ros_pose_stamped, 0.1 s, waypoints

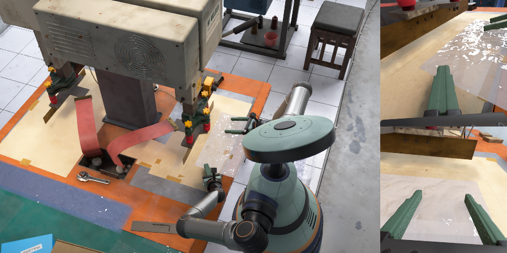R 367 -517 715, 94 -2 -35, -2 -100 0, 80. L 388 -230 714, 53 -78 -33, -82 -57 1, 0. Camera -80 942 2456, 28 -60 -75, -92 -38 -4
right_pose: {position: {x: 0.3669, y: -0.5166, z: 0.7145}, orientation: {x: 0.821, y: -0.008, z: 0.570, w: 0.005}}
right_gripper: {position: 0.0800}
left_pose: {position: {x: 0.3879, y: -0.2303, z: 0.7143}, orientation: {x: 0.723, y: -0.378, z: 0.510, w: 0.272}}
left_gripper: {position: 0.0000}

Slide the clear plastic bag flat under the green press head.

right_pose: {position: {x: 0.3878, y: -0.5101, z: 0.7116}, orientation: {x: 0.824, y: -0.013, z: 0.566, w: 0.006}}
left_pose: {position: {x: 0.4075, y: -0.2232, z: 0.7114}, orientation: {x: 0.723, y: -0.388, z: 0.503, w: 0.272}}
